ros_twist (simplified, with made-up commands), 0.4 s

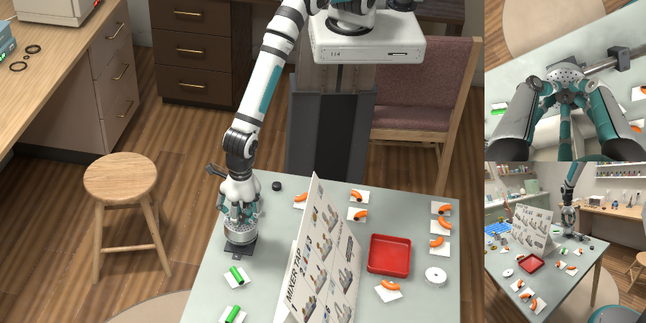R 581 -321 106, 0 0 -100, 1 100 0, 29, tips 0 -23 146, 21 -7 146, 14 19 146, -13 18 147, -22 -8 147. Base. Camera 1908 -345 1419, -76 2 -65, 2 100 0

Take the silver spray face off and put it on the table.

twist: {linear: {x: 0.000, y: 0.002, z: 0.091}, angular: {x: 0.00, y: 0.00, z: 0.00}}
gripper: {position: 0.014}
thumb: {thumb_x: 0.000, thumb_y: 0.000, thumb_z: 0.000}
index: {index_x: 0.000, index_y: 0.000, index_z: 0.000}
middle: {middle_x: 0.000, middle_y: 0.000, middle_z: 0.000}
ring: {ring_x: 0.000, ring_y: 0.000, ring_z: 0.000}
little: {little_x: 0.000, little_y: 0.000, little_z: 0.000}
cmd_vel: {linear: {x: 0.000, y: 0.000}, angular: {z: 0.000}}
